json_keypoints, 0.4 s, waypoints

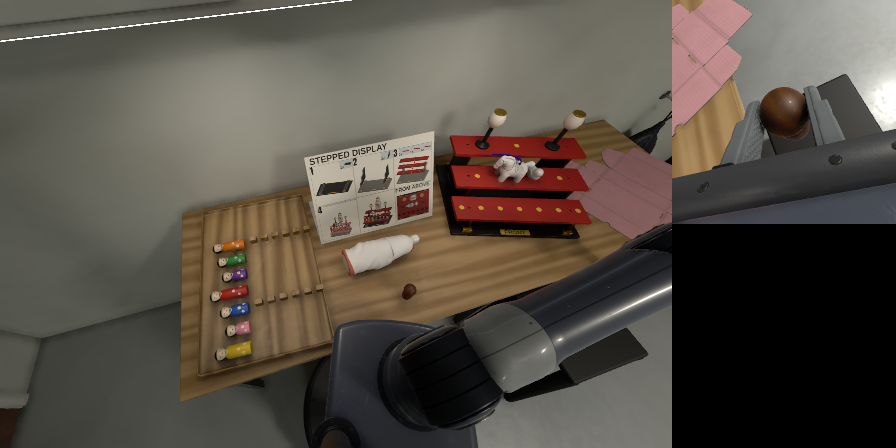R 402 -731 148, 15 -75 -64, -98 -20 0, 38. Base. Head 6 57. Camera 11 158 825, 54 6 -84, 10 -99 0
{"arm": {"points": [383.9, -641.3, 225.0, 430.4, -725.7, 147.8, 373.5, -737.2, 147.9]}, "base": [0.0, 0.0, 0.000], "head": [0.105, 0.995]}

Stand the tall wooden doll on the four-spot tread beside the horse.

{"arm": {"points": [388.4, -500.6, 293.8, 426.1, -584.8, 216.4, 406.3, -591.1, 216.4]}}
